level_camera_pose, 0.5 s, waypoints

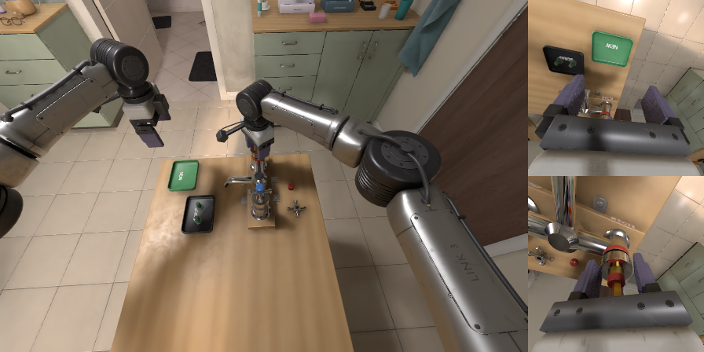R -19 484 427, 0 100 0, -57 0 82, 51. L -279 386 409, 0 100 0, -7 0 100, 90. Base. Camera 593, 0 83 56, 100 0 0
R495621357500600500443500582051 L430596352500600500493500600090 B500500500

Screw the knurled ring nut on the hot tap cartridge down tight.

R495621357500600500403500477051 L430597352500600500493500600090
